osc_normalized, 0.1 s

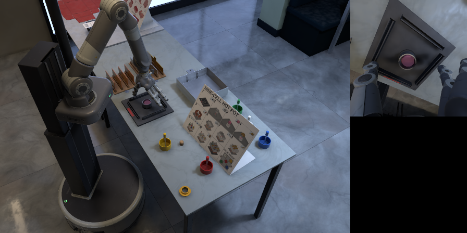R 285 321 887, 3 -3 -100, 96 -29 3, 152, tips 0 -91 177, 30 125 157, 0 89 179, -30 123 159. Base. Camera 779 -1010 2199, -16 67 -73, 97 23 0

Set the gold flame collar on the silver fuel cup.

[0.023, -0.042, 0.053, 0.000, 0.000, 0.000, -0.80, 0.000, 0.000, 0.000, 0.000, 0.000, 0.000, 0.000, 0.000, 0.000, 0.000, 0.000, 0.000, 0.000, 0.000, 0.000]
